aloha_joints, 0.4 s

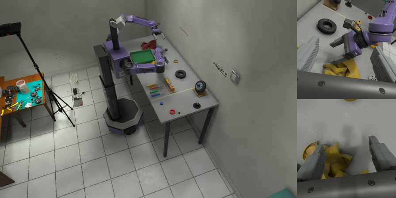R joints 92 31 79 103 37 74 46, 580 -41 84, 55 14 -83, 25 -97 0, 78. L joints 131 34 34 80 46 -74 113, 582 96 294, 0 -93 -36, -97 -9 22, 94. Torso joints 695. Base. Camera -376 -1651 1523, 28 60 -75, 90 -43 -2
[2.289, 0.590, 0.594, 1.399, 0.809, -1.293, 1.980, 1.00, 1.614, 0.548, 1.373, 1.793, 0.651, 1.298, 0.807, 0.83, 0.695, 0.000, 0.000, 0.000]

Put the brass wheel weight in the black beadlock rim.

[2.289, 0.590, 0.594, 1.399, 0.809, -1.294, 1.980, 1.00, 1.536, 0.514, 1.377, 1.657, 0.461, 1.107, 0.916, 0.83, 0.695, 0.000, 0.000, 0.000]
